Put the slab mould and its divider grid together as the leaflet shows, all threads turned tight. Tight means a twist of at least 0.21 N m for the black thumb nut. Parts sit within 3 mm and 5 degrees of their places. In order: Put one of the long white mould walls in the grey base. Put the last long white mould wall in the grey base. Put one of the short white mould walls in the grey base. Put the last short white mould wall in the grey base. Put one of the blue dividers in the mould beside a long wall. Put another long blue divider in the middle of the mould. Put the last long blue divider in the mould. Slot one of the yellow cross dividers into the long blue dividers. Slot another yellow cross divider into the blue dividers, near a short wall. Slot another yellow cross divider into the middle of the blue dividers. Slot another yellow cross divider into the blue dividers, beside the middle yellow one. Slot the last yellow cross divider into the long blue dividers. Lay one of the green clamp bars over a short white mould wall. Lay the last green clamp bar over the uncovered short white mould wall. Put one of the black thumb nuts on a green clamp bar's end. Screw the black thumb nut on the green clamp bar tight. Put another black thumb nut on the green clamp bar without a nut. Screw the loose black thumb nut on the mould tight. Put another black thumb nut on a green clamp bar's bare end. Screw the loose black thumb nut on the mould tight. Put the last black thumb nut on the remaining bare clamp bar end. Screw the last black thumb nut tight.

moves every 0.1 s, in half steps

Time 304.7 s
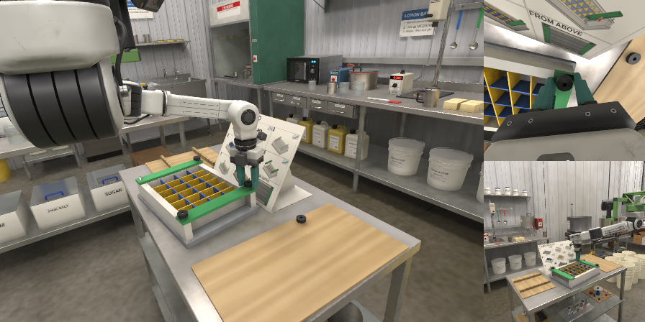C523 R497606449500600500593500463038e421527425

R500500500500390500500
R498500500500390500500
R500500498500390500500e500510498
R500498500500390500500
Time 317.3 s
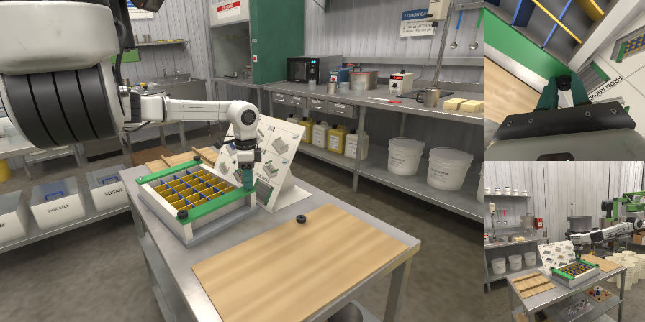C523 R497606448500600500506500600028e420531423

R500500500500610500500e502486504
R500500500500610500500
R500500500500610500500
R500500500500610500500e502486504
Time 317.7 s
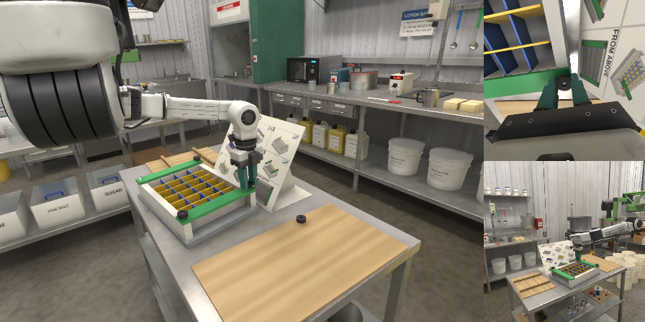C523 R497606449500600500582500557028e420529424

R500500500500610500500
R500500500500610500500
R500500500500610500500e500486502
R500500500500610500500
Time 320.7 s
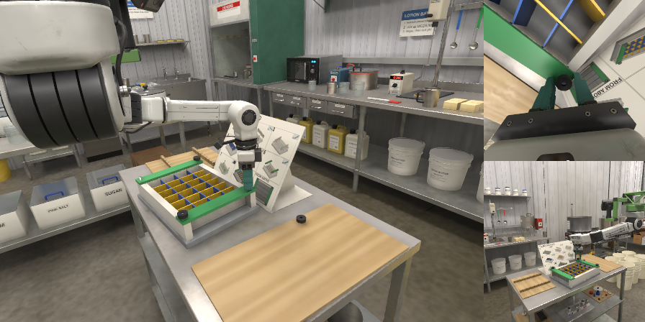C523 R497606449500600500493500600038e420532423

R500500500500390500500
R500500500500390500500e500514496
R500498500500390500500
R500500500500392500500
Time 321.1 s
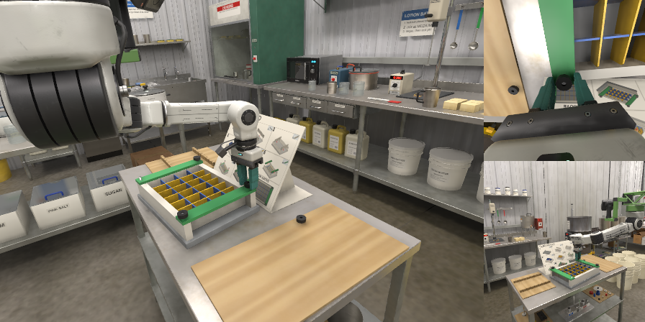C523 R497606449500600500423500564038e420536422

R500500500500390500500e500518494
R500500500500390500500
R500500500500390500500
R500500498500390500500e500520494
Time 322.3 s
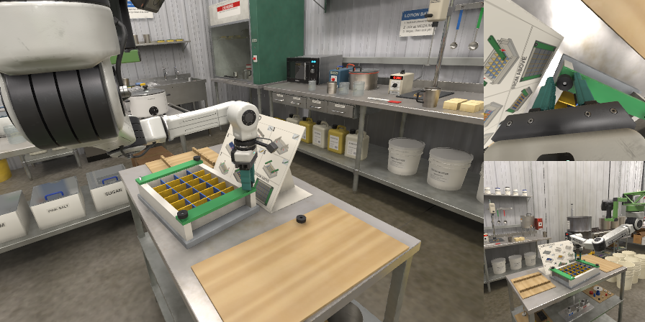C523 R497607449500600500474500404038e420548417

R502498500500500500462
hold
hold
R498500498
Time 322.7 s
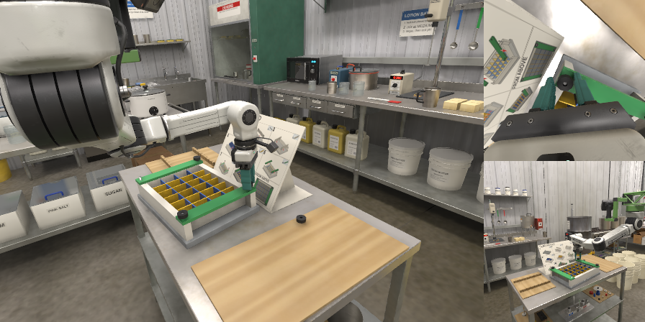C523 R497606449500600500474500404038e420548418

hold
hold
hold
hold
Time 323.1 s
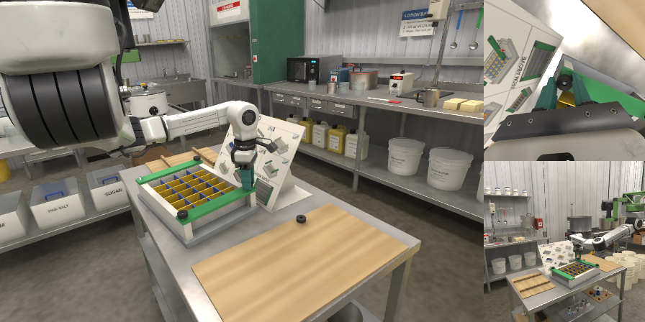C523 R497607449500600500474500404029e420548417

hold
hold
R500500500500524500500e500486506
R500500500500566500500
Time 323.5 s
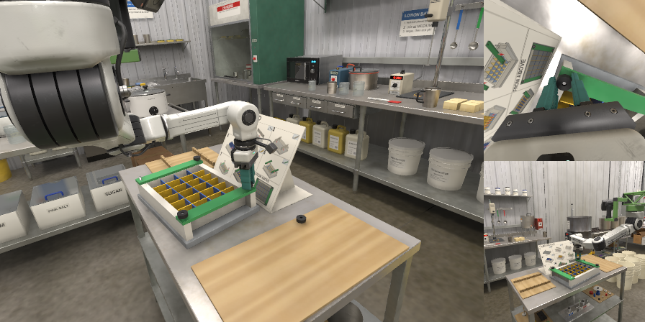C523 R497607449500600500468500405029e420547418

R500500500500598500500
R500500500500608500500e499474510
R500500500500610500500
R500500500500610500500
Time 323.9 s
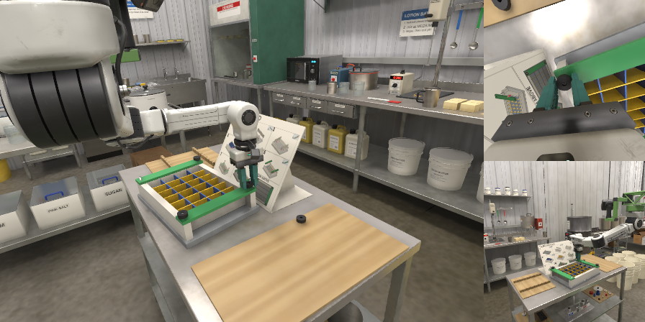C523 R497607449500600500407500462029e419542420

R500500500500608500500e501476510
R500500500500608500500
R500500500500610500500
R500500500500610500500e500478506
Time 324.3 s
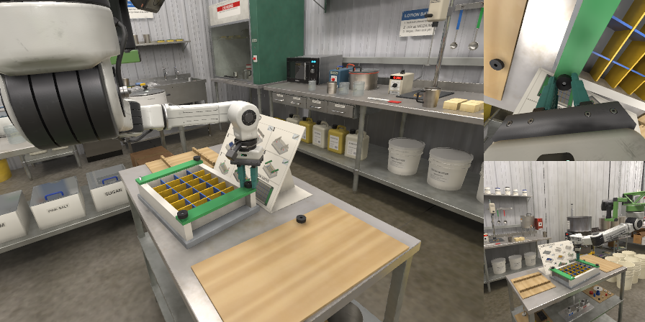C523 R497607449500600500408500540029e420538421

R500500500500610500500
R500500500500608500500
R500500500500608500500e500482506
R500500500500610500500
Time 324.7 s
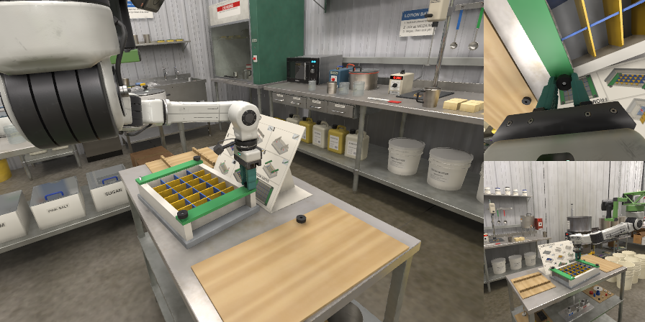C523 R497607449500600500464500593029e420534423

R500500500500610500500
R500500500500610500500e500482504
R500500500500610500500
R498500500500610500500
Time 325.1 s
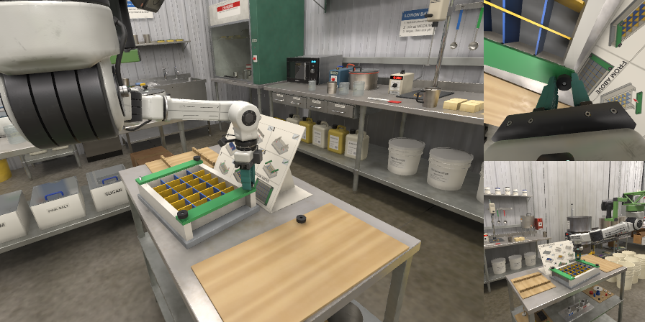C523 R497607448500600500543500590029e420531424

R498500500500608500500e502486504
R500500502500608500500
R500500502500610500500
R500500502500610500500e504488504
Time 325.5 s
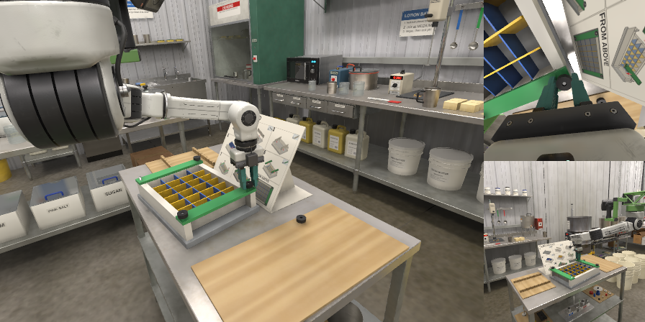C523 R497607448500600500595500532029e421528424

R500500502500608500500
R500500502500610500500
R500500502500586500500e500488502
R500500502500544500500
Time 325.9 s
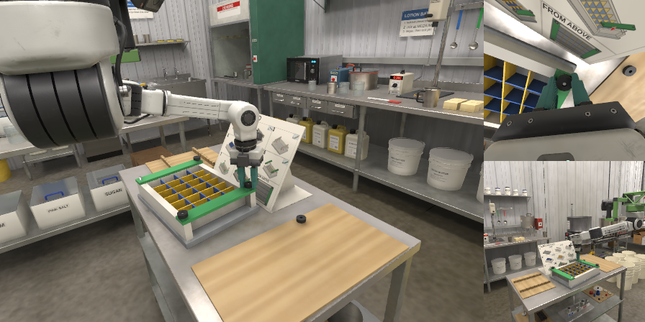C523 R497607449500600500595500468029e421526425

hold
R500500500500504500500
hold
hold
R500500500500518500500
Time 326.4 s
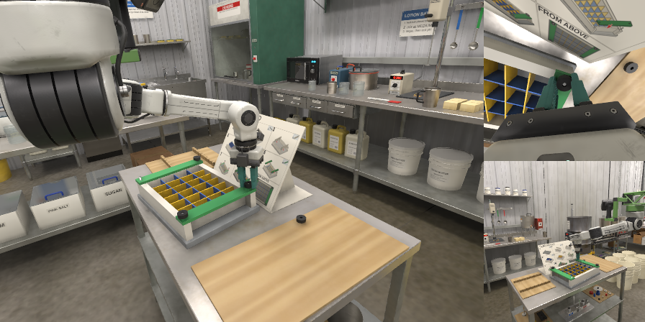C523 R497607449500600500594500465028e421526425

R500500500500530500500
R500500498500524500500
hold
hold
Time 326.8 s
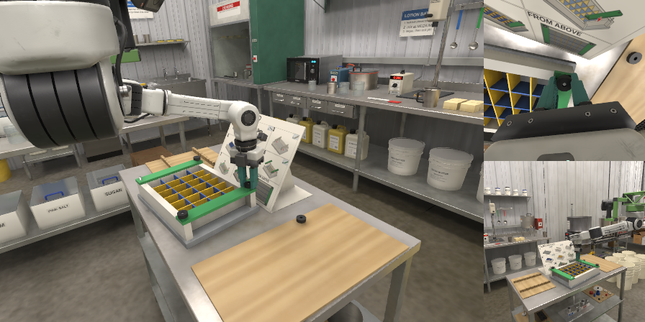C523 R497607449500600500588500452028e421526425

R500500500500532500500
R500500500500558500500
R500500500500544500500
hold
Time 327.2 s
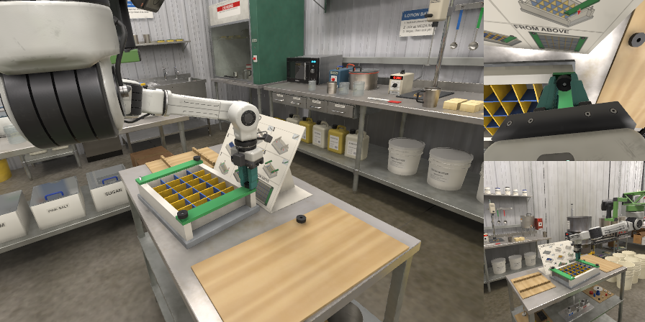C523 R497607449500600500574500433027e421526425

hold
hold
R498500500500504500517
hold
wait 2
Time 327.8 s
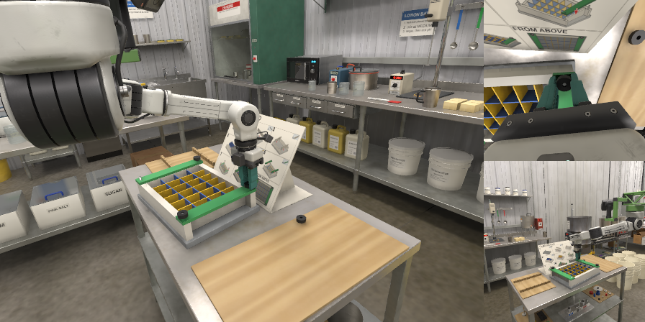C523 R497607449500600500572500431027e421526425

hold
hold
hold
hold
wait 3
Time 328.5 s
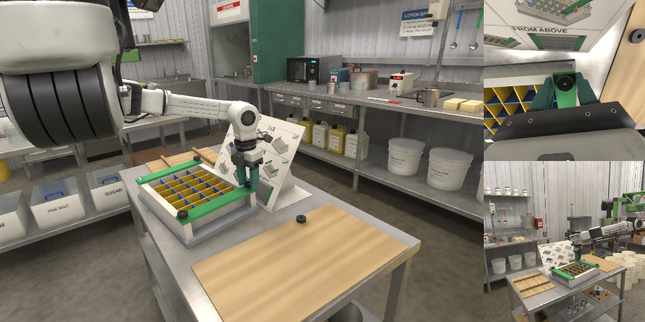C523 R497607449500600500571500430044e421526425

R500498498e496526494
Re493548489
Re493556485
Re497552484
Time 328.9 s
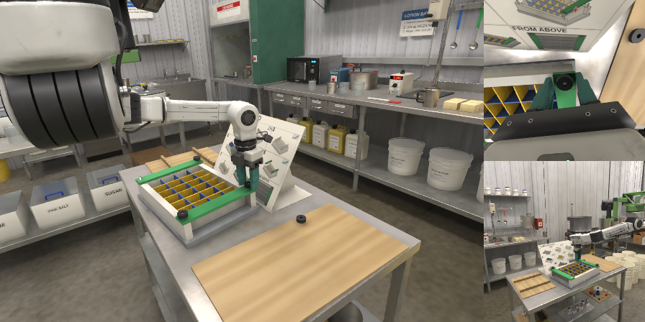C523 R497607449500600500571500430044e420533423

hold
hold
Re502506500
R500500500
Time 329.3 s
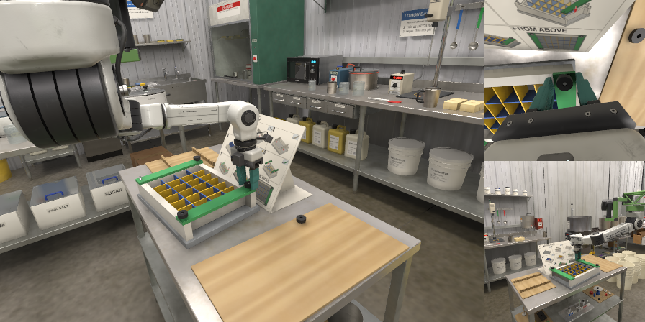C523 R497607449500600500571500430044e419538421

hold
hold
R500480500500500500504
R502462498500496500500
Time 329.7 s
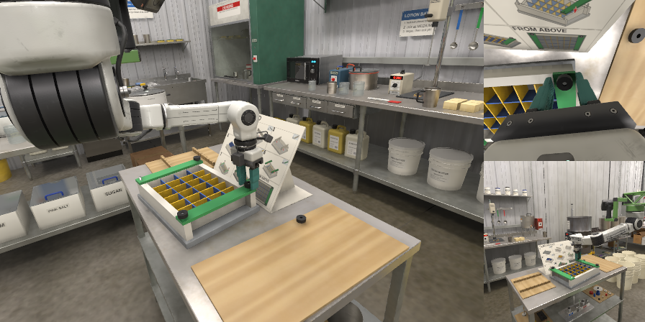C523 R497605449500600500571500430044e419537422

R513456491500474500500
R527464484500452500500
R536476479500438500500
R536490477500432502500
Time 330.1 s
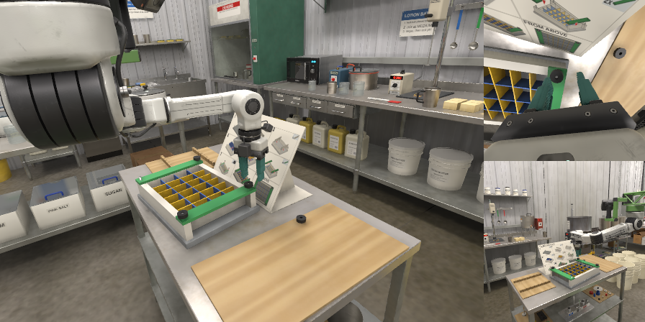C523 R502598446500600500589500454048e422536423

R536498477500430502500e535510505
R538500477500430500500e532510503
R538500477500430500500e532514501
R538500477500430500500e530518500
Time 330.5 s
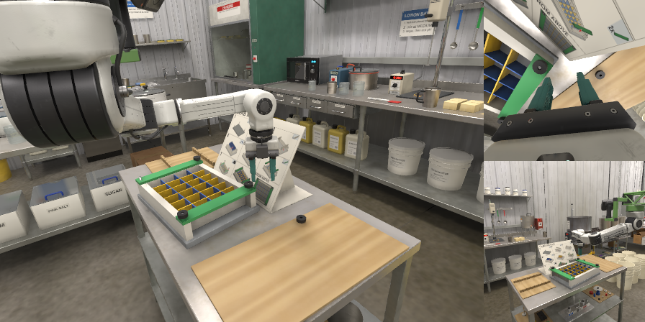C523 R510598441500600500600500504048e429538423

R538500477500430500500e532518499
R536500477500428500500e532516499
R536500477500428500500
R538500479500430500500
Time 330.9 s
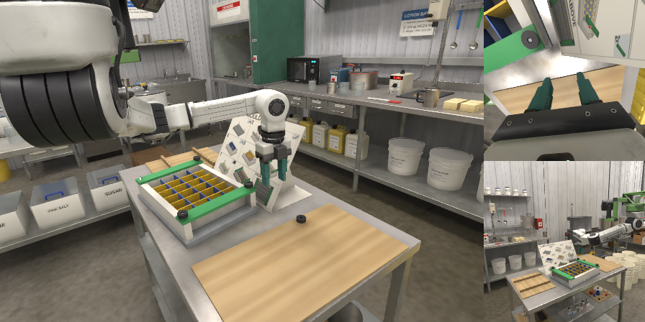C523 R517598437500600500588500548048e436542423

R538502477500430500500
R538504477500430500500
R536512477500430500500
R536518477502430500500e535520491
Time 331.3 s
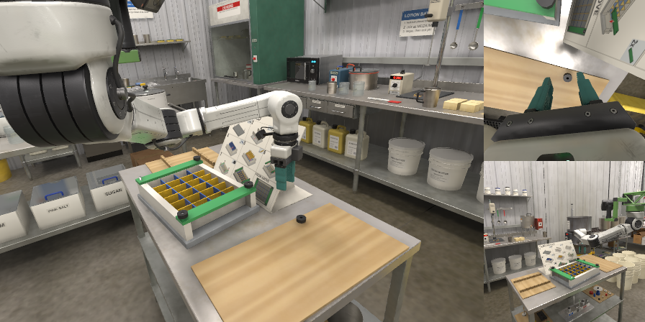C523 R526599432500600500547500588048e444547422

R538530477502430500500e535524489
R536540479500432500500e535532483
R532556479500440500500e530540477
R527564484500450500500e524538478
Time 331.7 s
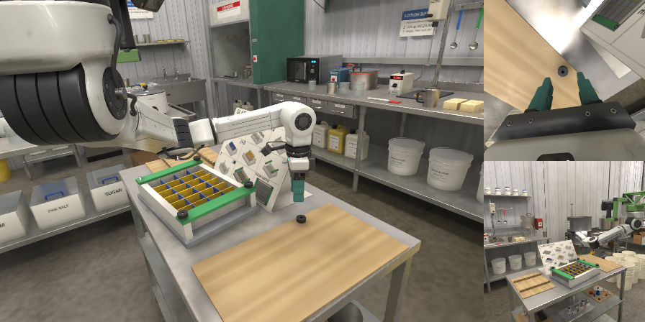C523 R533608427500600500501500600048e451553418

R515556489500470500500
R506536496500488500500
R502516498
hold
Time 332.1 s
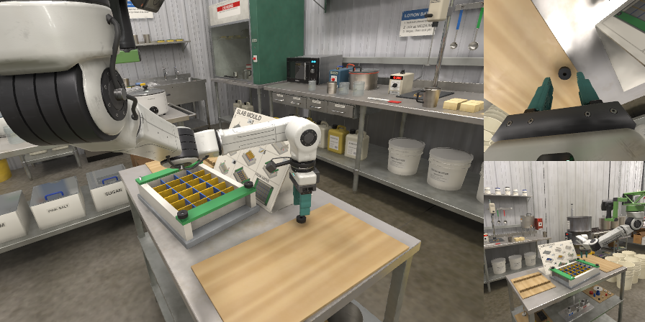C523 R535616426499600500487500599048e454558416

hold
hold
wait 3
R500512500500498498500
R500526500
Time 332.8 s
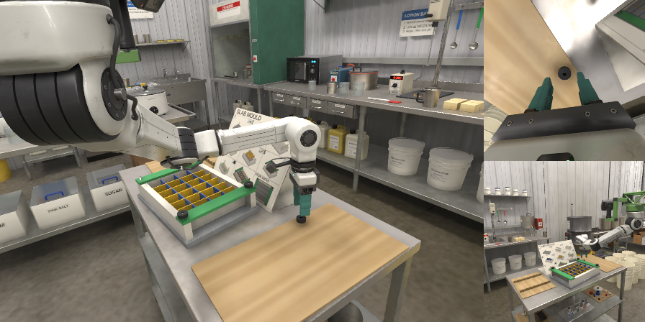C523 R536617426500600500487500599048e453558416

R500538500502498500500
R500542500
R500536500
R498524500
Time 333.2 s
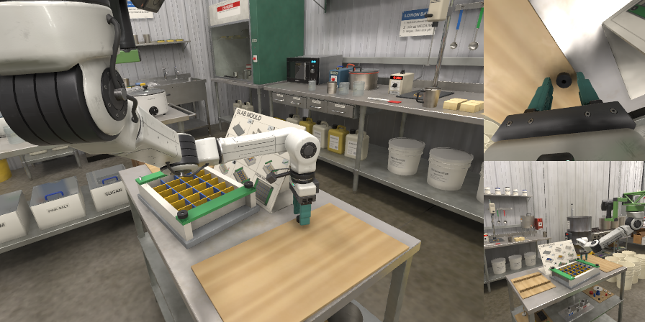C523 R536625426500600500486500599048e454562413

R500512498
hold
hold
R500498500500500500460
R500498500500500500460
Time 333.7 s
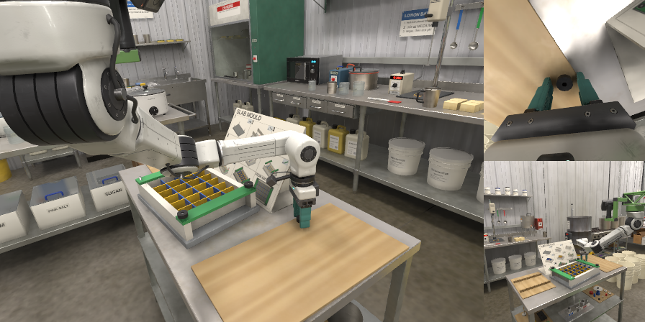C523 R536627426500600500486500599048e454563413

R500498500500500500460
R500498500500500500460
R500500500500500500464
hold
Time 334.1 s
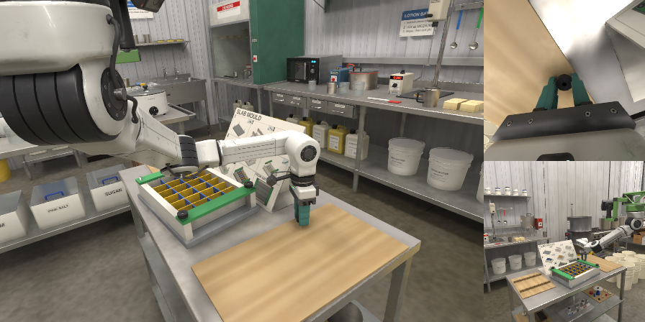C523 R536627426500600500486500599029e454563413

hold
hold
R498500500
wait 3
R500480500
R498456500500498500500
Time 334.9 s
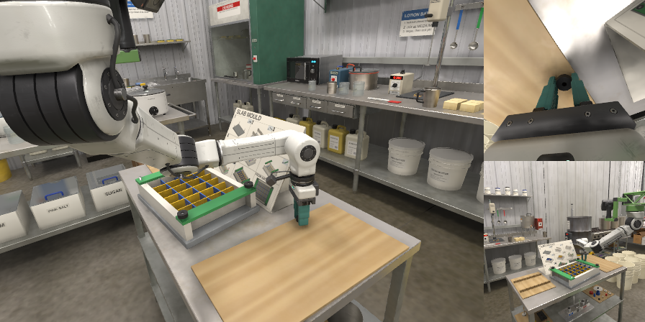C523 R535626426500600500486500599029e454562413

R486430505500488500500
R469416511500474500500e469472519
R448416520500456500500e451476516
R430428526498442500500e438490507
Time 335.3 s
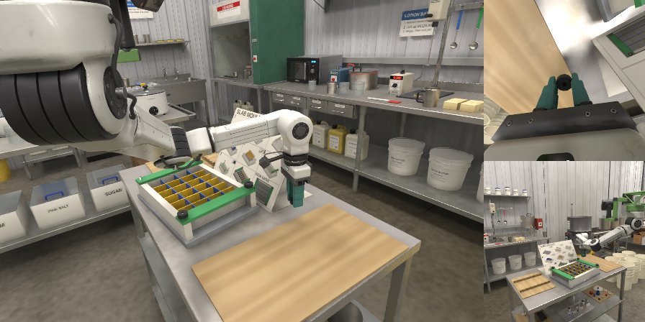C523 R529610428500600501468499595029e447557416

R418442529498434500500e428488506
R410452532498428500500e419466513
R408464534500426500500e417460511
R408474534498426500500e418460505
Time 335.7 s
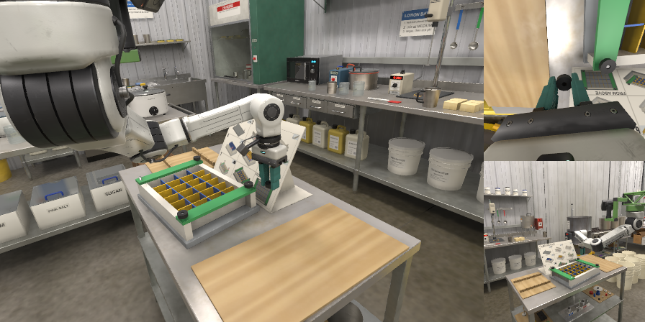C523 R511599435501600501425500567029e430552418

R410482532498426500500e423478492
R410486532498426500500e427482486
R410492532500426502500e428486482
R410494532500428502500e432494476
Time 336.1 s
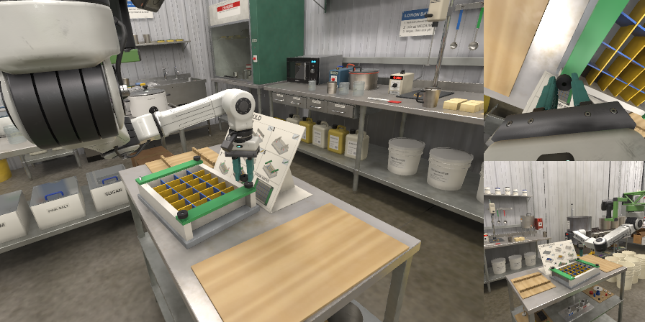C523 R494596441500600500403500525029e414548415

R410498532500428500500e437508469
R410500534500426500500e441508467
R410500534500426500500e442490473
R412498531500428500500e444486473
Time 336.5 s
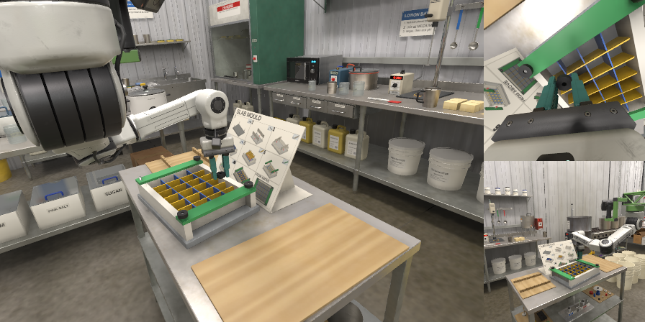C523 R473596448500600500406500465029e401548409

R410498532500428500500e451498468
R410500534500426500500e459508465
R410500534500426500500e463508467
R412500531500428500500e467508469
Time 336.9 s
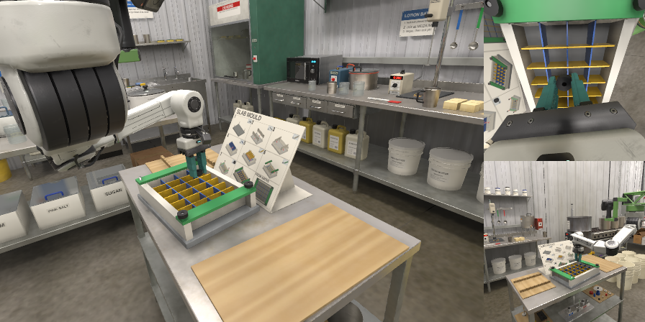C523 R454596455500600500438500422029e391549402

R410500532500428500500e472506472
R410500532500428500500e474506474
R410498534500426500500e478504478
R412498533500426502500e482502481
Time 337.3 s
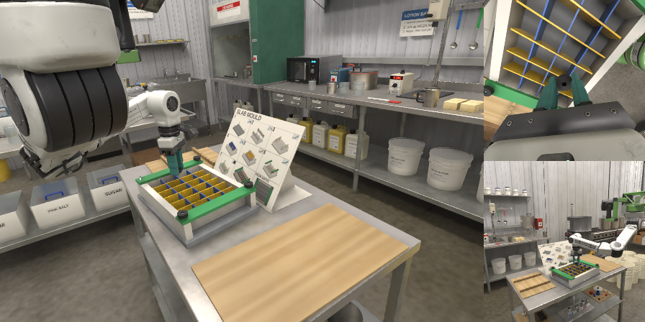C523 R437596461501600500480500402029e386550396

R410500532500428502500e485498483
R410500532502428500500e487498487
R410498534502426500500e487494491
R412500531500428500500
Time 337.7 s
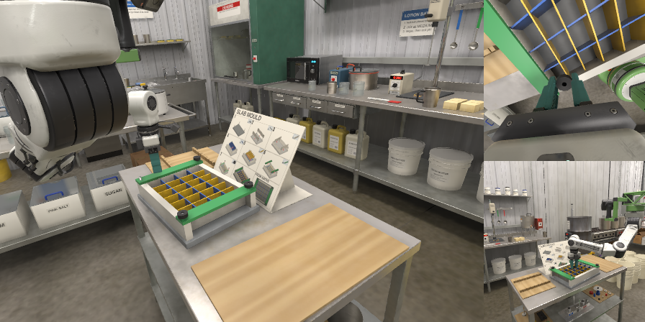C523 R416596469501600500541500409029e383549394

R416498531500432502500
R424498526502440502500
R446498521502456502500
R465500513500472500500
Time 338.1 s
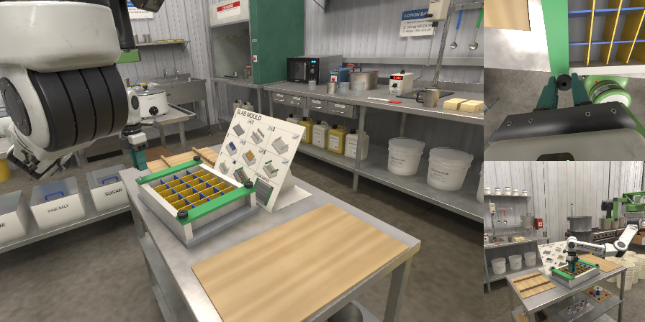C523 R400596474500600501575500434029e382548394

R485500507500486500500
hold
hold
hold
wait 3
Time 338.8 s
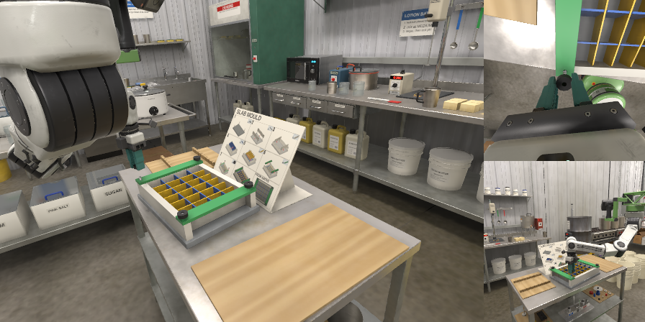C523 R398596475500600501579500439029e383548394

R500518498
R500534498
R500536498e504510498
R502526498
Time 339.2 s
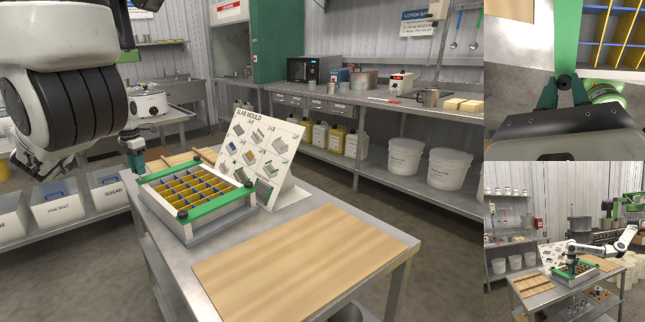C523 R398601475500600500579500439029e383550394

R500518498
R500516500
R500512500
R500512500
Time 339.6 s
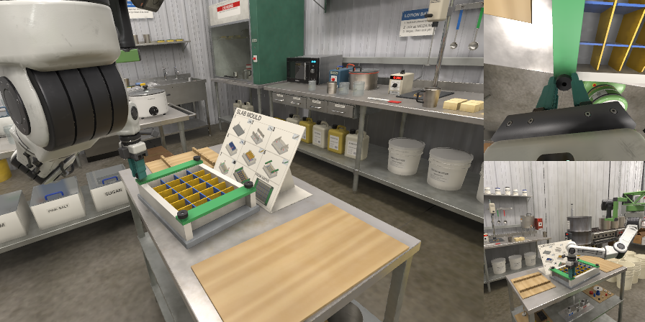C523 R398605475500600500579500439029e384551393

hold
R502502500500500500500
hold
hold
R502502500500546500500
